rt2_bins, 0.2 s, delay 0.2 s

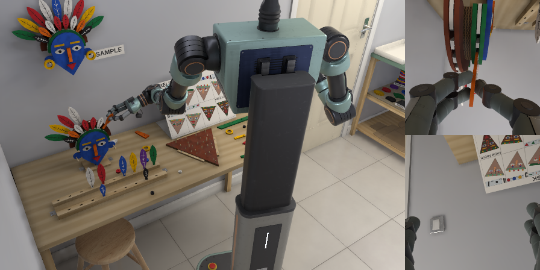R 527 -238 1225, 77 19 -60, -15 98 12, 126, tips 0 -75 146, 12 74 147, -12 74 147. L 483 534 1023, -23 92 -30, -97 -25 -3, 0, tips 0 9 144, 12 -6 146, -12 -7 146. Base. Camera -1028 451 1979, 79 -18 -58, -22 -98 1

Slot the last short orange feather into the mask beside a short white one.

0 128 128 128 128 128 128 0 128 128 128 128 128 128 128 128 128 127 129 127 128 128 128 255 128 128 128 128 128 128 128 128 128 128 128 128
